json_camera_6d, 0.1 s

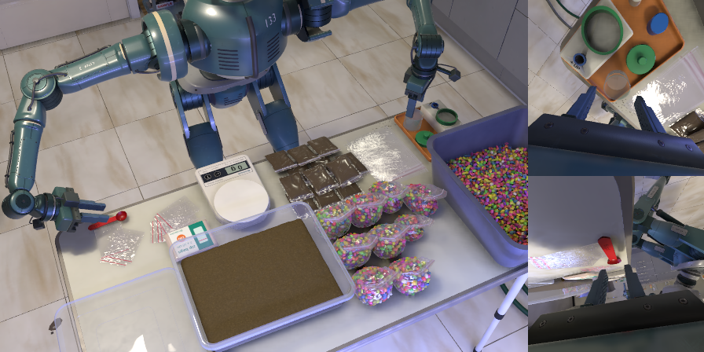R -418 94 1498, 76 13 63, -38 -69 61, 30. L 437 -205 1682, 2 65 76, -53 66 -54, 68. Base. Camera 1233, -2 -65 -76
{"right": {"position": [-0.418, 0.094, 1.498], "rotation": [-0.517, 0.710, 0.479, -0.385, -0.692, 0.611], "gripper": 0.030}, "left": {"position": [0.437, -0.205, 1.682], "rotation": [0.851, 0.389, -0.353, -0.525, 0.655, -0.543], "gripper": 0.068}, "base": [0.000, 0.000, 0.000]}

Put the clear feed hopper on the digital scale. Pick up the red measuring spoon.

{"right": {"position": [-0.422, 0.104, 1.504], "rotation": [-0.519, 0.706, 0.482, -0.376, -0.695, 0.613], "gripper": 0.030}, "left": {"position": [0.438, -0.191, 1.697], "rotation": [0.851, 0.389, -0.353, -0.525, 0.655, -0.543], "gripper": 0.068}, "base": [0.000, 0.000, 0.000]}
